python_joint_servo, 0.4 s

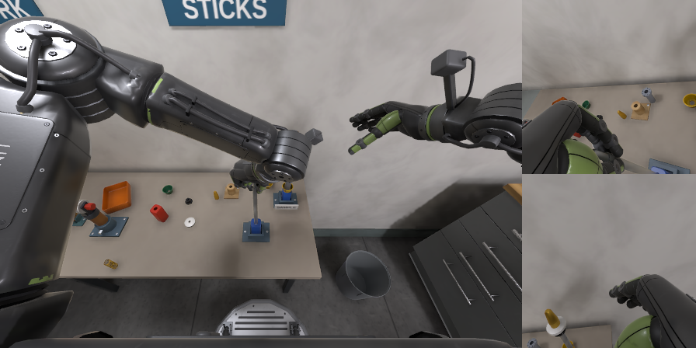R joints 92 79 -75 129 -108 56 -88, 461 -223 404, 23 63 -74, 94 -34 0, 96, tips 15 -12 123, 21 106 124, 4 106 125, -13 107 122, -28 104 102. L joints 113 5 -109 112 84 -96 145, 401 11 276, 0 -2 -100, -74 -67 1, 2, tips 17 -37 124, 23 -51 124, 6 -57 126, -10 -40 60, -21 -39 55. Torso joints 467. Base. Head 0 49. Camera 101 -3 673, 66 0 -75, 0 -100 0
right.servo_j([1.604, 1.385, -1.315, 2.256, -1.881, 0.978, -1.540])
right.gripper.move(0.096)
right.move_thumb(0.015, -0.012, 0.123)
right.move_index(0.021, 0.106, 0.124)
right.move_middle(0.004, 0.106, 0.125)
right.move_ring(-0.013, 0.107, 0.122)
right.move_little(-0.028, 0.104, 0.102)
left.servo_j([1.970, 0.096, -1.902, 1.956, 1.462, -1.672, 2.536])
left.gripper.move(0.002)
left.move_thumb(0.017, -0.037, 0.124)
left.move_index(0.023, -0.051, 0.124)
left.move_middle(0.006, -0.057, 0.126)
left.move_ring(-0.010, -0.040, 0.060)
left.move_little(-0.021, -0.039, 0.055)
torso.move(0.467)
base.move(0.000, 0.000, 0.000)
head.move(0.000, 0.851)

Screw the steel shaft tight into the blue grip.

right.servo_j([1.601, 1.386, -1.317, 2.256, -1.884, 0.975, -1.540])
left.servo_j([1.997, 0.357, -1.951, 2.207, 1.098, -1.275, 1.888])
left.gripper.move(0.000)
left.move_thumb(0.015, -0.043, 0.122)
left.move_index(0.023, -0.050, 0.124)
left.move_middle(0.006, -0.051, 0.124)
left.move_ring(-0.010, -0.042, 0.058)
left.move_little(-0.021, -0.040, 0.053)
torso.move(0.468)
head.move(0.002, 0.850)
